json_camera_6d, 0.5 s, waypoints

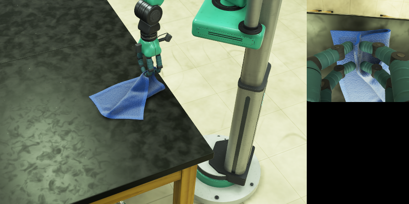R -14 -117 1657, 1 74 67, 49 58 -65, 7, tips 18 -14 145, 18 10 145, -18 11 145, -18 -12 145. Camera 2038, 0 -72 -69
{"arm": {"position": [-0.014, -0.117, 1.657], "rotation": [0.871, -0.336, 0.357, 0.490, 0.577, -0.653], "gripper": 0.007, "thumb": [0.018, -0.014, 0.145], "index": [0.018, 0.010, 0.145], "middle": [-0.018, 0.011, 0.145], "ring": [-0.018, -0.012, 0.145]}}

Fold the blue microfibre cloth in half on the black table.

{"arm": {"position": [-0.051, -0.040, 1.553], "rotation": [0.481, -0.608, 0.632, 0.877, 0.327, -0.353], "gripper": 0.035, "thumb": [0.018, -0.026, 0.147], "index": [0.018, 0.026, 0.147], "middle": [-0.018, 0.025, 0.147], "ring": [-0.018, -0.026, 0.147]}}
